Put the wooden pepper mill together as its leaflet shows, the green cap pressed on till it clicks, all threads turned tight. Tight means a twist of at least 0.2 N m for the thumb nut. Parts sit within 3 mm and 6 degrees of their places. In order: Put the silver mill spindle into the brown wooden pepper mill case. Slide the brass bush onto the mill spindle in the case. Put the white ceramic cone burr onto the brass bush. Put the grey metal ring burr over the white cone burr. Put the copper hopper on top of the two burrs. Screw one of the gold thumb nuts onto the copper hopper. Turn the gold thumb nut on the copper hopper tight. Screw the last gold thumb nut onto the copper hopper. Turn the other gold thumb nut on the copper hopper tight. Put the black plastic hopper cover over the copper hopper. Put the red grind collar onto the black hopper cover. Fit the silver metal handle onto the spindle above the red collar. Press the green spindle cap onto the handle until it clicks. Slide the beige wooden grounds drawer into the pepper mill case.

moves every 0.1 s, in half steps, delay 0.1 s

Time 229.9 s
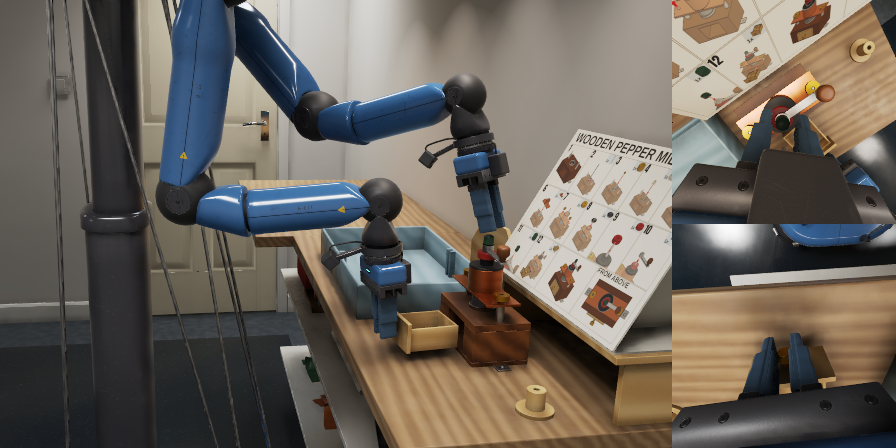C513 R525614539508600503470500595017e440556543 L570570550524595482443499418028e493528607

R511498503
R513498502
R511498503501500497500
R509498503
R510500499
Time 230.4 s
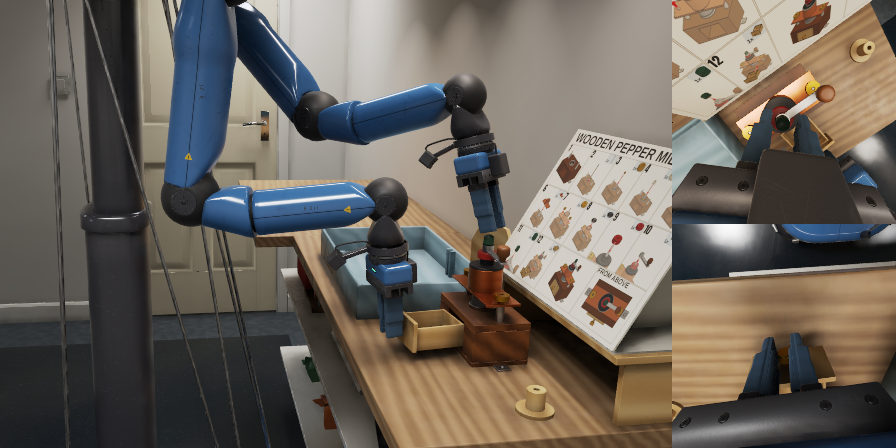C513 R528614540509600503470499595017e443557543 L570570550524595482443499418028e493528607

R509500495
R509498495
R508498499500502500500
R509500503500506500500
R508500506499506498500
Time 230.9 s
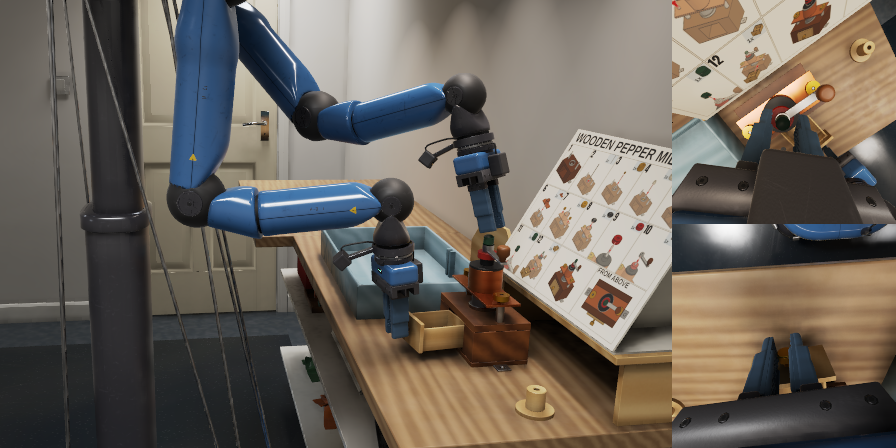C513 R530614540509600503471499596017e445557543 L570570550524595482443499418028e493528607

R507498508499506498500
R505498509500508500500
R506498511500508500500
R508500510500506500500
R507500508500504500500
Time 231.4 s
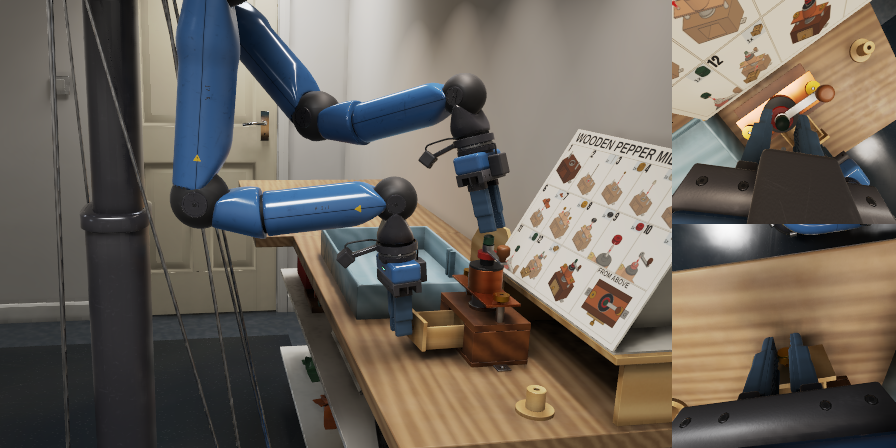C513 R532614542510600502477500597017e447557542 L570570550524595482443499418028e493528607

R507498508500504500500
R507498508500506500500
R505498509
R504498505502502499500
hold
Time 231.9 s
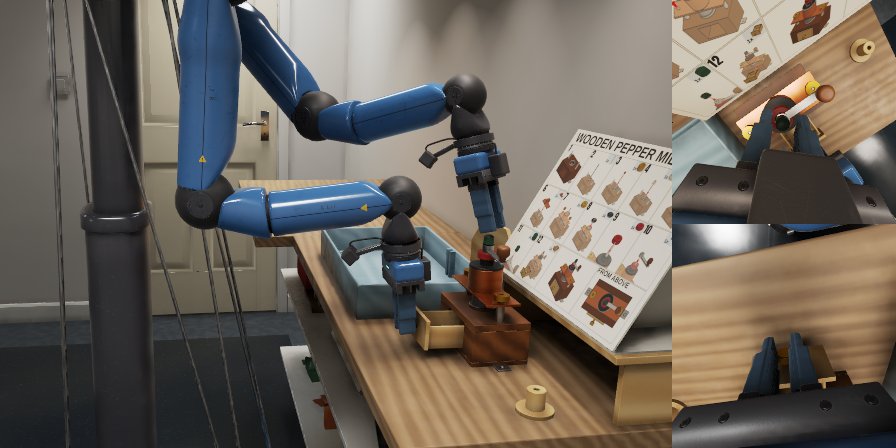C513 R534614544509600502482500598017e449558542 L570570550524595482443499418028e493528607

hold
hold
R516502505
R537506509
R545506508
